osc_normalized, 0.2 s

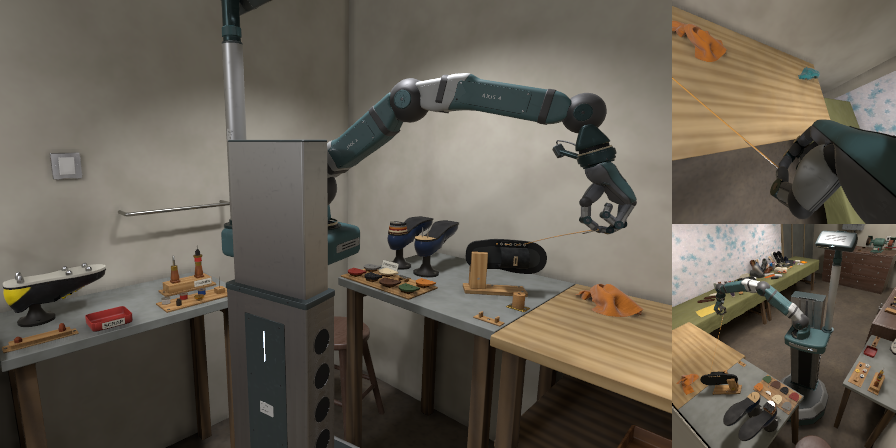R 103 -661 313, -25 23 -94, 37 -87 -32, 0, tips 18 39 106, 19 51 108, 7 45 63. Base. Camera -869 -701 495, 81 55 -19, 56 -83 0

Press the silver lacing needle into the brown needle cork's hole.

[-0.020, -0.011, 0.014, 0.000, 0.000, 0.000, 1.00, 0.000, 0.000, 0.000, 0.000, 0.000, 0.000, 0.000, 0.000, 0.000, 0.000, 0.000, 0.000]
